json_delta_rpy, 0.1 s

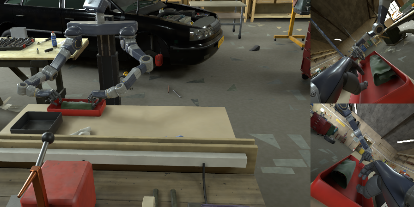R 545 -219 890, -3 56 -83, -4 83 56, 20, tips 15 29 124, 24 64 125, 6 65 125, -9 41 66, -21 39 60. L 544 11 889, -4 -56 -83, 5 83 -56, 10, tips 15 -29 124, 15 -64 125, 6 -44 74, -10 -40 66, -22 -39 60. Base. Camera 2356 537 1744, -90 -5 -43, -5 100 -1

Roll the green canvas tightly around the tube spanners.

{"right": {"position": {"x": -2.9, "y": 0.7, "z": 0.3}, "grip": 0.28, "thumb": {"thumb_x": -0.8, "thumb_y": -5.2, "thumb_z": -0.5}, "index": {"index_x": 0.0, "index_y": 5.3, "index_z": 0.0}, "middle": {"middle_x": 0.0, "middle_y": 4.9, "middle_z": 0.0}}, "left": {"position": {"x": -2.4, "y": 0.2, "z": -0.7}, "grip": 0.16, "thumb": {"thumb_x": 0.2, "thumb_y": 5.0, "thumb_z": 0.0}, "index": {"index_x": -0.7, "index_y": -6.0, "index_z": 0.1}}}
